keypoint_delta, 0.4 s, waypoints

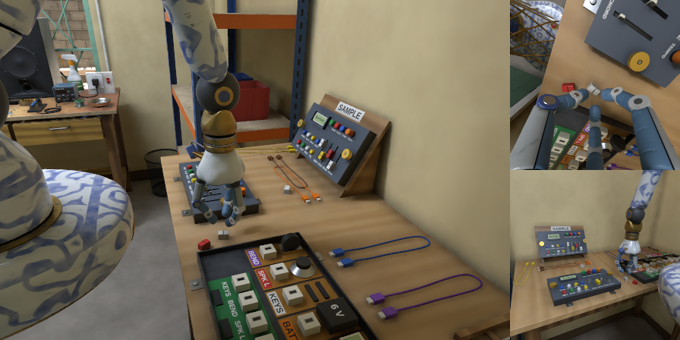R -60 373 560, 0 100 1, 96 0 28, 21, tips 0 -19 147, 16 9 147, -16 9 147. Base. Camera 426, 1 43 90, 100 -1 0

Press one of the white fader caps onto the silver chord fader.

R500513499495501507507500492t500500500i500501500m501500499 B500500500
